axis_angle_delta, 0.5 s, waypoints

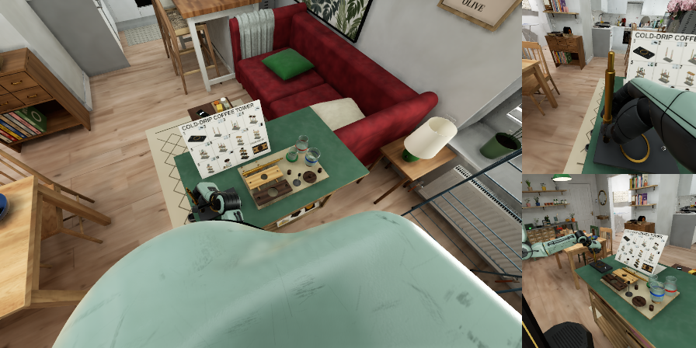R 522 -18 125, 18 50 -85, 94 -34 0, 11, tips 17 40 148, 31 69 150, 7 71 150, -14 51 67. Camera 84 -40 953, 40 -30 -86, -60 -80 0

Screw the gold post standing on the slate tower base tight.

position: -0.1 -0.1 0.0; rotation: 0.71 0.33 -0.62 0.3; gripper: 2.4; thumb: 0.0 -0.8 0.0; index: 0.0 1.0 -0.1; middle: 0.0 0.8 -0.1; ring: 0.0 -0.1 0.2
